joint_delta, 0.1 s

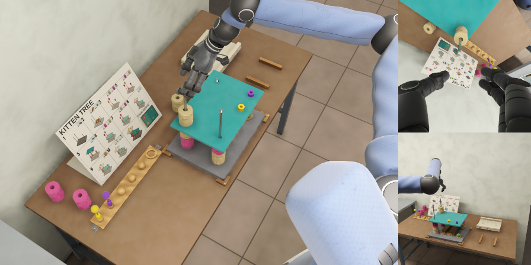R joints 86 61 -78 107 -69 3 -3, 815 -295 445, 32 40 -86, -77 64 2, 67, tips 0 -45 176, 15 44 178, -15 44 178. Torso joints 794. Base. Camera 83 281 1501, 42 -37 -83, -67 -74 -1

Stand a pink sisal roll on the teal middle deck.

R500500500500500500500501t500500500i500501500m500501500 B511530480
